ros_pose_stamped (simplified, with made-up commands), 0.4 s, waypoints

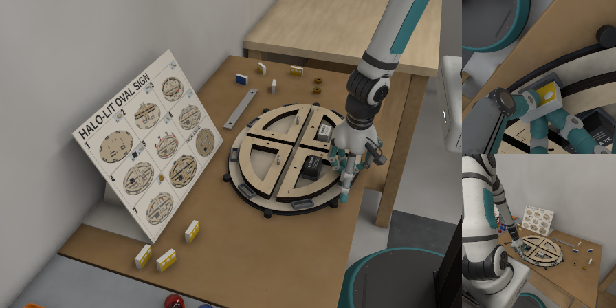R 346 161 53, 4 -11 -99, 95 -31 7, 11, tips 0 -11 148, 112 -36 130, 8 12 147, -8 12 148, -112 -36 129. Base. Camera 380 1117 786, 22 -77 -60, -96 -27 -1
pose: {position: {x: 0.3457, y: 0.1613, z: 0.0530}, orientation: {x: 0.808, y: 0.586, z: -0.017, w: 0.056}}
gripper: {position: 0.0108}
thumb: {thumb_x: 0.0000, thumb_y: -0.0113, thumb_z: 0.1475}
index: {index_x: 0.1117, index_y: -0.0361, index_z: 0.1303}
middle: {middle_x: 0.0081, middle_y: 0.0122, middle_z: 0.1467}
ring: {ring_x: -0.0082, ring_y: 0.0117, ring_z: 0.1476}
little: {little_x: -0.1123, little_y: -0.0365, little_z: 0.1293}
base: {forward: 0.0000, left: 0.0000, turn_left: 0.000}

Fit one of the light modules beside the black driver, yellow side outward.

pose: {position: {x: 0.3455, y: 0.1608, z: 0.0446}, orientation: {x: 0.808, y: 0.586, z: -0.017, w: 0.056}}
gripper: {position: 0.0000}
thumb: {thumb_x: 0.0000, thumb_y: 0.0000, thumb_z: 0.1411}
index: {index_x: 0.1136, index_y: -0.0367, index_z: 0.1291}
middle: {middle_x: 0.0038, middle_y: 0.0043, middle_z: 0.1421}
ring: {ring_x: -0.0045, ring_y: 0.0031, ring_z: 0.1429}
little: {little_x: -0.1124, little_y: -0.0365, little_z: 0.1292}
base: {forward: 0.0001, left: 0.0000, turn_left: 0.000}
